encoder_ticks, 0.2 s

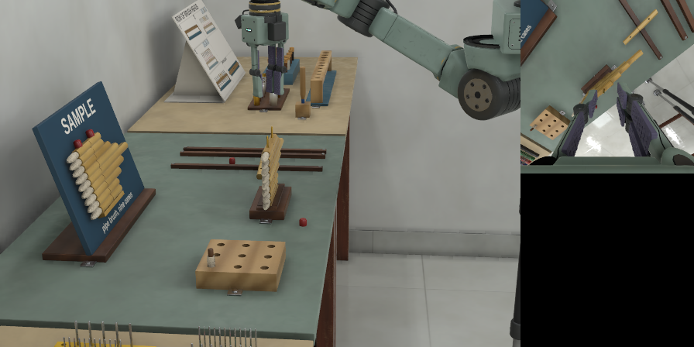R joints 40 110 -68 93 -67 109 104, 691 90 1062, 0 1 -100, -68 -74 0, 32. Torso joints 618. Base. Camera 453 1819 1460, 14 -94 -32, -99 -14 -2
2504,3304,1277,3111,1288,3291,3230,32,618,0,0,2048

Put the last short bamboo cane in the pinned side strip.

2559,3299,1274,3107,1283,3292,2879,32,618,0,0,2048
